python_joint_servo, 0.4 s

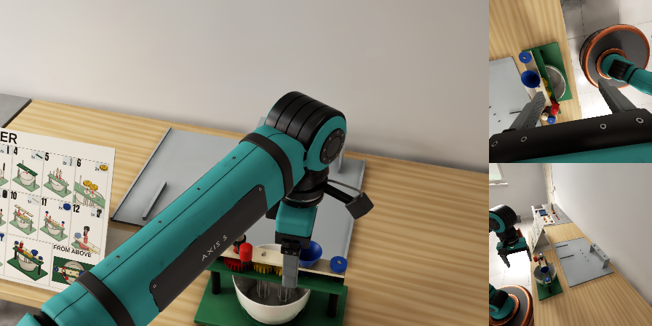R joints 24 -21 100 0 101 -120, 388 -147 1134, 0 0 -100, -99 -10 0, 90. Base. Camera -219 -282 1801, 74 26 -62, 33 -94 0
arm.servo_j([0.421, -0.370, 1.751, -0.003, 1.756, -2.094])
arm.gripper.move(0.090)
base.move(0.000, 0.000, 0.000)

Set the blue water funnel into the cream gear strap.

finish()
